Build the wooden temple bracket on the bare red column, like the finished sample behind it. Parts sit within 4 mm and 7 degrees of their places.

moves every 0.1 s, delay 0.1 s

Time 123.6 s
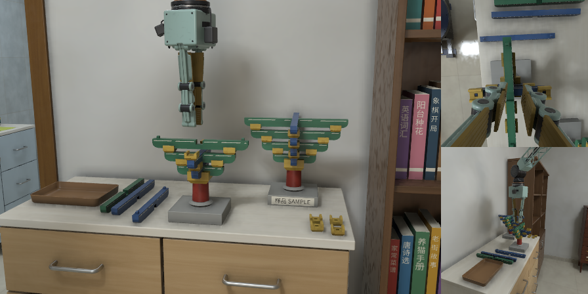C511 R480529518500600500539500592026e414394435

R475498520500519500500
R475505520500519500500
R476511519500519501500
R479517517500519501500
R482522515501519500500
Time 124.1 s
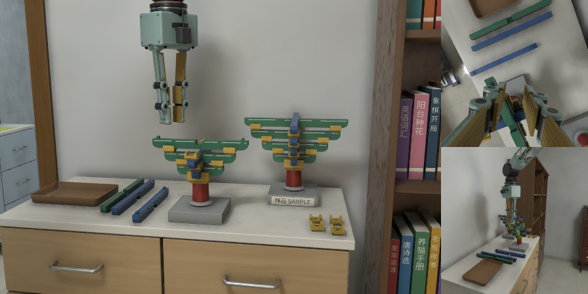C511 R466531528500600499570500571031e407394440

R484525513501519500500
R486527510501519501500
R489530509501519500500
R491531507501519500500
R492530506501519500500
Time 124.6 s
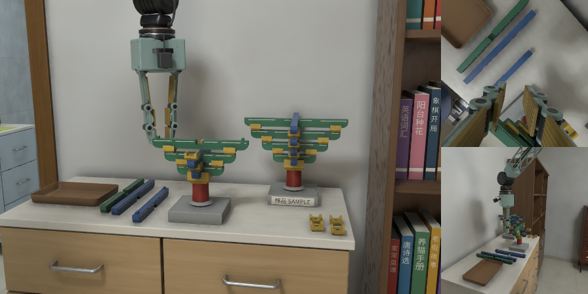C511 R459546534501600499591500541031e406399448

R494531505501519500500
R495532504501519500500
R496532503501518500500
R497533502501518500500
R498530501501518500500
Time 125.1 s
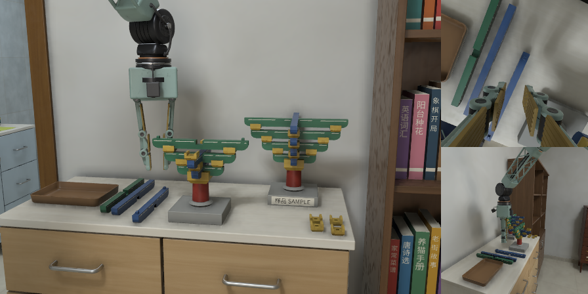C511 R456563536500600499600500506031e408406455

R499526501501516500500
R500519501501512500500
R500513500500508500500
R500508499500504500500
R500503500
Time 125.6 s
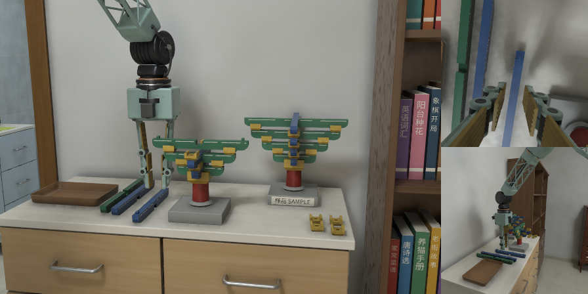C511 R455575537500600500598500482031e410413460

hold
hold
hold
R500507500
R500513500501501500500
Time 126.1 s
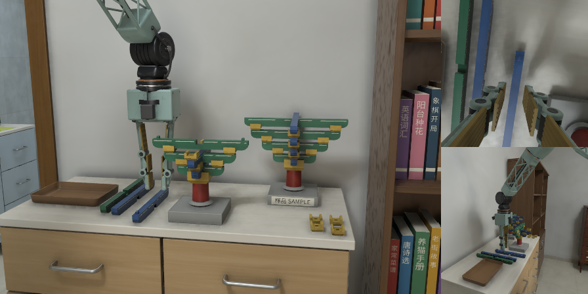C511 R455575537500600500598500482031e410413460

R500517500
R500514499
R500510500
R500506500
hold
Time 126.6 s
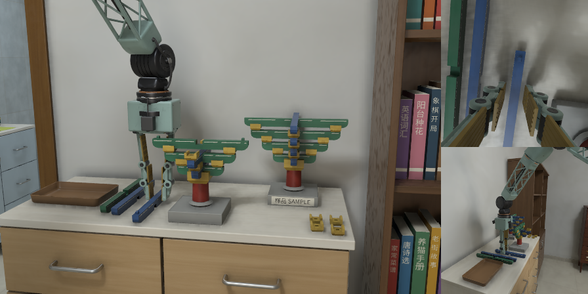C511 R455582537500600501598500481031e412416462

hold
hold
R500500500500500500468
hold
hold
hold
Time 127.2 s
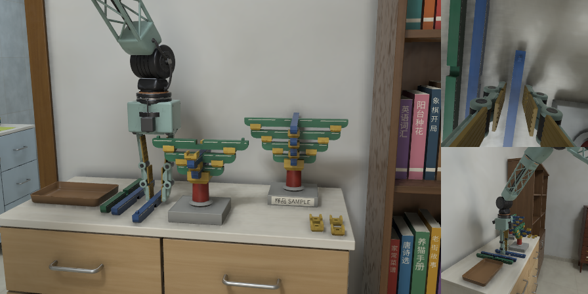C511 R455583537500600501598500481025e412417462

hold
hold
R500496500
R500490500
R497480501
R492472503499500500500
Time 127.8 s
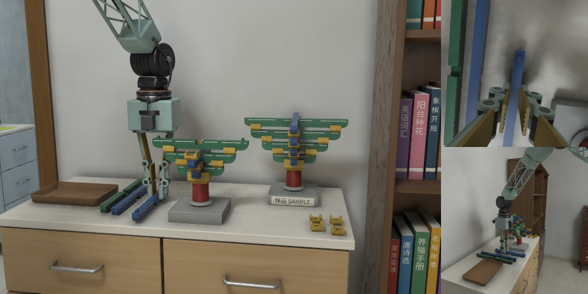C511 R455581537500600501598500481015e412415462

R486464505
R483456507
R484451506
R488449504
R497449501
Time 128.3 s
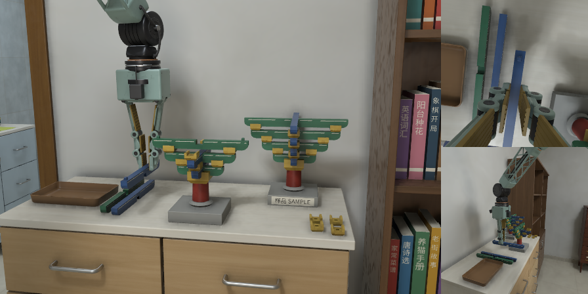C511 R448560539501600501598499481015e403404456

R506449498
R517452494
R527458490
R536467486
R543476483
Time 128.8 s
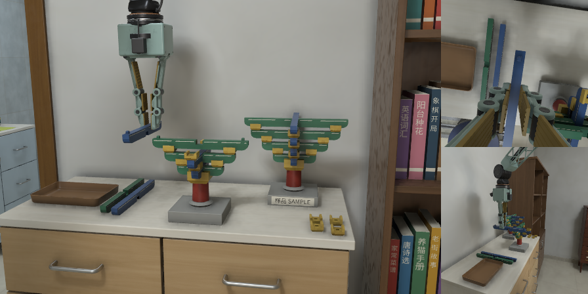C511 R453533537500600500598500481015e401395446

R548487482
R551497481
R547506482
R539512485
R529514489
